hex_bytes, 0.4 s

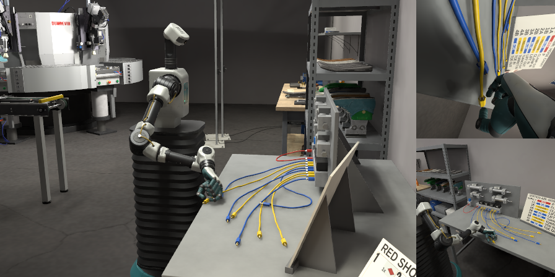R -20 637 1663, -48 61 -63, 82 7 -57, 13, tips 18 27 106, 18 67 107, 6 43 74, -10 40 66, -21 39 60. Base. Camera 651, 0 22 97, 100 1 0

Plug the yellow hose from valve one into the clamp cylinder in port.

863808845800800800DBB800800800800800800800800800800800800800800800800800800
